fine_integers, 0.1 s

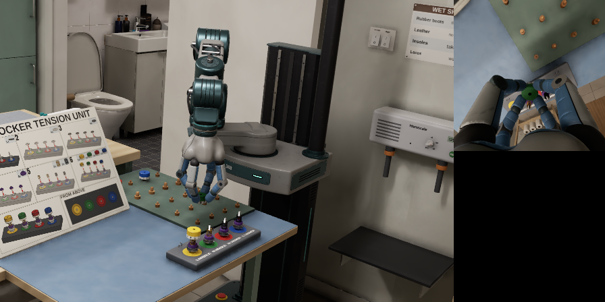R 554 163 121, -1 0 -100, -21 98 0, 27, tips 0 -22 157, 23 0 157, 0 24 158, -22 0 157. Base. Camera 1753 1059 722, -78 -54 -31, -59 80 9
55350,16267,12138,3349,-31162,-24,2662,0,-2190,15716,2330,0,15726,0,2372,15761,-2247,0,15715,0,0,0

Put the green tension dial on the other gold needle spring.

56858,18628,12028,5946,-30861,41,1206,0,-1717,15515,1591,0,15381,0,1500,15413,-1502,0,15385,1,0,3
